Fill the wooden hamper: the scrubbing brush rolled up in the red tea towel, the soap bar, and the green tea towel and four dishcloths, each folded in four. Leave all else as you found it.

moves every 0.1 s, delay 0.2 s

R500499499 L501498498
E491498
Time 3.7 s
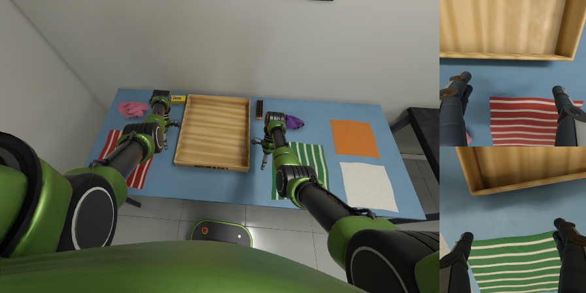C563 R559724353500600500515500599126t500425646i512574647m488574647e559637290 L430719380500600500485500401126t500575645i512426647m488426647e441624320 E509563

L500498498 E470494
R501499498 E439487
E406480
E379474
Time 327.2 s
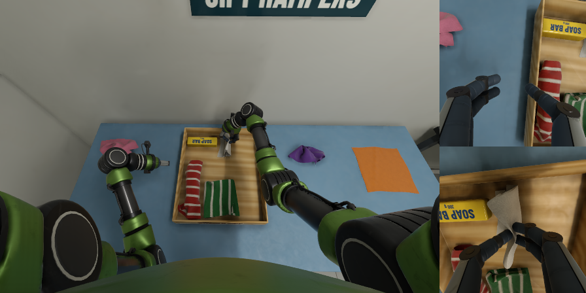C560 R512706377492600500600508500000t500491643i512508645m488508645e548641293 L431687335502593537600498500040t500529646i512472647m488472647e449654237 E500560

hold
R507504499500500502500
R514510499500500504500
R518514499500500505500
R519514499501501505500
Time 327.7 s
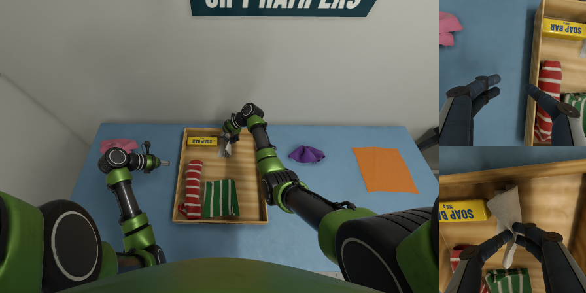C560 R513707377491600500600509500000t500491643i512508645m488508645e548641293 L431687335502593537600498500040t500529646i512472647m488472647e449654237 E500560

R518513499501500505500
R518513499500500504500
R517512499500500504500
R518512499500500504500
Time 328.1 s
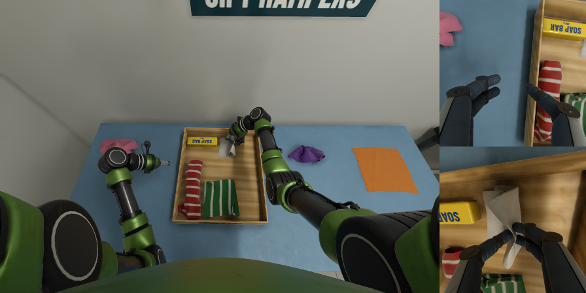C560 R519712377484599500599516500000t500491643i512508645m488508645e552641293 L431687335502593537600498500040t500529646i512472647m488472647e449654237 E500560

R518511499500500505500
R518511499500500505500
R516510499500500505500
R515509498500500504500m500493497
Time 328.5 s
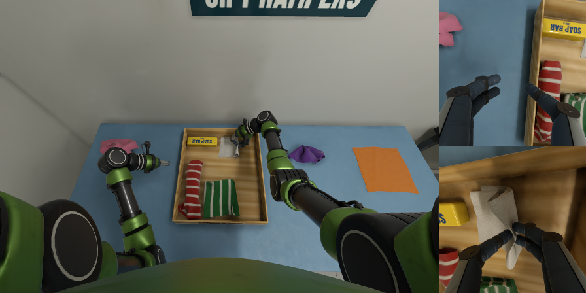C560 R526717377479598500598521500000t500491643i512508645m488508645e555640294 L431687335502593537600498500040t500529646i512472647m488472647e449654237 E500560

R514508499500500504500
R513507499
R511506499500500503500
R510505499
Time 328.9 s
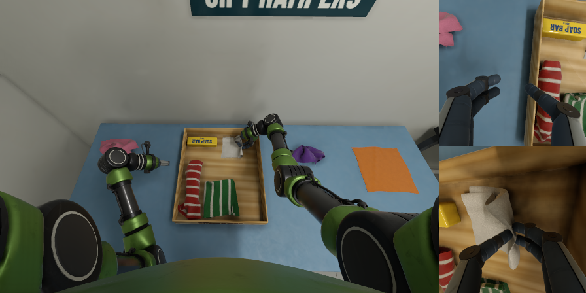C560 R531720377473596500596527500000t500491643i512508645m488508645e558638297 L431687335502593537600498500040t500529646i512472647m488472647e449654237 E500560

R509505499500500503500
R509503499
hold
R502500498500500501500
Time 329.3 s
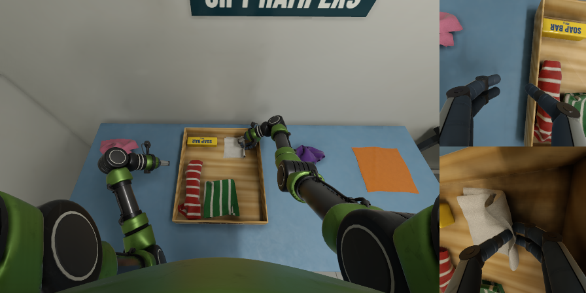C560 R535723377470595500595530500000t500491643i512508645m488508645e561636300 L431687335502593537600498500040t500529646i512472647m488472647e449654237 E500560

hold
hold
hold
R500499499500500498500t500507497i500494498m500494498
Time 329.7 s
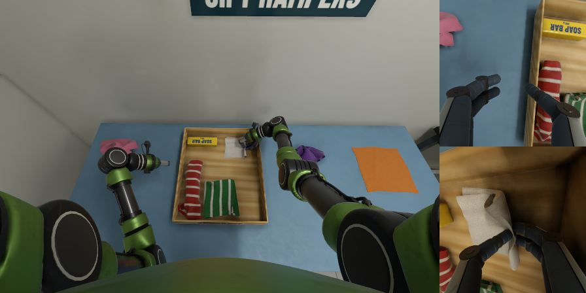C560 R535723377469595500595531500000t500491643i512508645m488508645e562635301 L431687334502593537600498500040t500529646i512472647m488472647e449654237 E500560

R500499499500500496500t500506498i500495498
R499498499500500495500t500503499i500497499m500497499
R499498499500500494500t500497500i500504500m500503500
R499498499501500494500t500492502i500508501m500508501
R499497499501500494500
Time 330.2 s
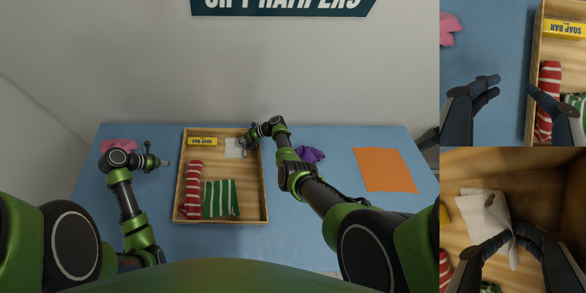C560 R535723377472596500596528500000t500491644i512508645m488508645e561636300 L431687334502593537600498500040t500529646i512472647m488472647e449654237 E500560

R499497499500500495500t500491502i500508501m500509501
R499497499500500495500t500495500m500505500
R499496499500500495500t500494500i500506500m500506500
R499496499500500494500t500497500
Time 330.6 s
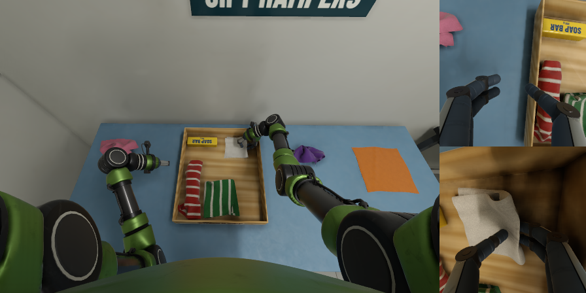C560 R535722377480598500598520500016t500483646i512516646m488516646e559638297 L431687335502593537600498500040t500529646i512472647m488472647e449654237 E500560

R499493499500500495500t500497500i500503500
R499491499500500496500i500502500m500502500
R499488498500500496500
R498485499500500496500t500499500i500501500
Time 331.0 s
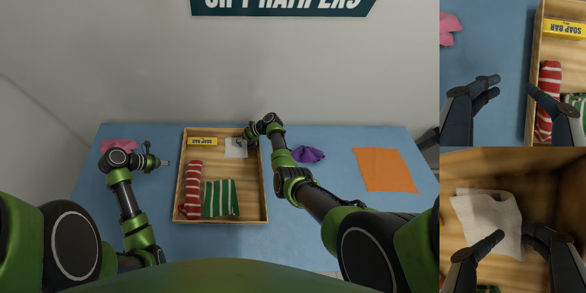C560 R535721377486599500599514500027t500478646i512521647m488522646e557639296 L431687335502593537600498500040t500529646i512472647m488472647e449654237 E500560

R498482499500500496500
R498481499500500497500
R499480499500500497500
R499480498500500497500t500499500i500501500m500501500
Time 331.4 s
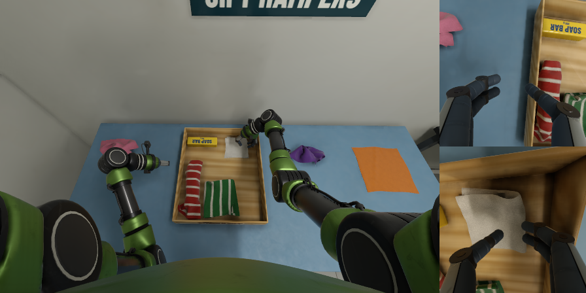C560 R535716377491600500600509500029t500476645i512522647m488523646e556640293 L431687335502593537600498500040t500529646i512472647m488472647e449654237 E500560

R499478498500500497500
R498477496500500497500
R499476496500500497500
R499475495i500501500
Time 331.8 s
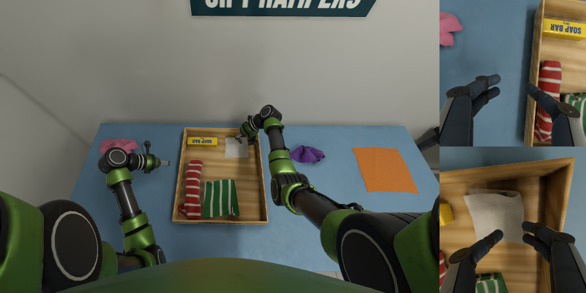C560 R534709377495600500600505500031t500475646i512523647m488523647e555642291 L431687335502593537600498500040t500529646i512472647m488472647e449654237 E500560

R499474495500500498500
R499474494500500497500
R500482495
R500491497
